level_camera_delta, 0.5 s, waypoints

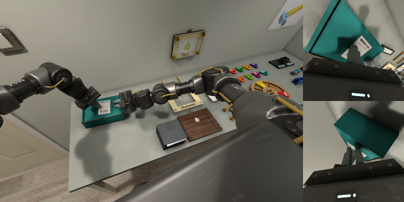R -198 582 446, -80 52 29, 25 74 -63, 12. L -291 587 431, 21 96 21, 69 -30 67, 0. Base. Head -26 52. Camera 670, 0 78 62, 100 0 0

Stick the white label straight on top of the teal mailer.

R500505500500500499501 L545502508500500499501 B500500500
